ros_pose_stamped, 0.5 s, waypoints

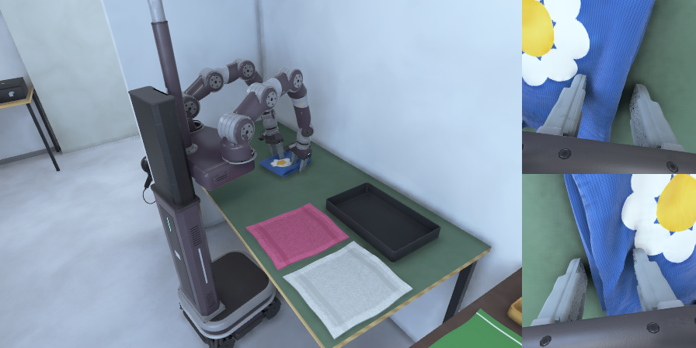R 470 -82 801, -1 25 -97, 1 97 25, 50. L 469 66 803, 1 -26 -97, 0 97 -26, 47. Base. Camera -533 -1103 1629, 51 68 -52, 77 -64 -7
right_pose: {position: {x: 0.4699, y: -0.0824, z: 0.8006}, orientation: {x: -0.003, y: -0.992, z: -0.128, w: 0.003}}
right_gripper: {position: 0.0498}
left_pose: {position: {x: 0.4695, y: 0.0656, z: 0.8027}, orientation: {x: 0.001, y: 0.991, z: -0.131, w: 0.004}}
left_gripper: {position: 0.0472}
base: {forward: 0.0000, left: 0.0000, turn_left: 0.000}

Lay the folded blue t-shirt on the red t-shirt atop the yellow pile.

right_pose: {position: {x: 0.4701, y: -0.0830, z: 0.7982}, orientation: {x: -0.003, y: -0.992, z: -0.128, w: 0.003}}
right_gripper: {position: 0.0500}
left_pose: {position: {x: 0.4693, y: 0.0662, z: 0.7978}, orientation: {x: 0.001, y: 0.991, z: -0.131, w: 0.004}}
base: {forward: -0.0003, left: 0.0000, turn_left: 0.000}
